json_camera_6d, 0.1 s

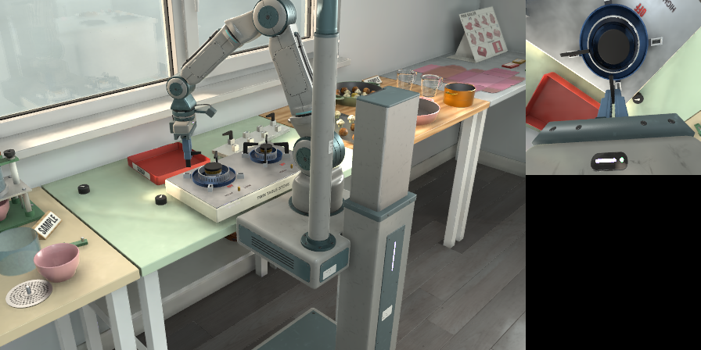R -234 -64 1632, 3 89 45, -9 45 -89, 5. Base. Camera 795, -1 -90 -44
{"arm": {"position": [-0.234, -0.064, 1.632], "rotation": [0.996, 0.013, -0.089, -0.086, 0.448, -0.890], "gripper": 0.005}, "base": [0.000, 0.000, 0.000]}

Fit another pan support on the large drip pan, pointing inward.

{"arm": {"position": [-0.239, -0.057, 1.624], "rotation": [0.999, -0.006, -0.050, -0.042, 0.449, -0.893], "gripper": 0.000}, "base": [0.000, 0.000, 0.000]}
